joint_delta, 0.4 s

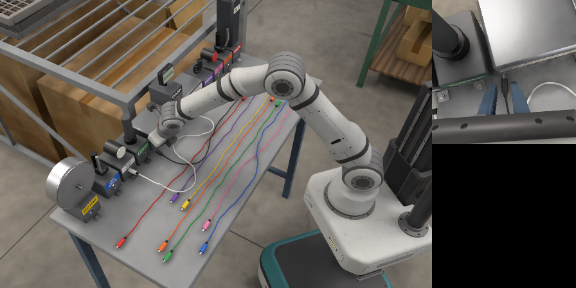R joints 31 37 93 -23 30 47, 607 -375 892, 22 -36 -91, -86 -51 0, 22. Torso joints 431. Base. Camera 711 588 1956, -21 -63 -75, -95 31 0

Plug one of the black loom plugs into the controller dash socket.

R500521505478478529500 B500500500
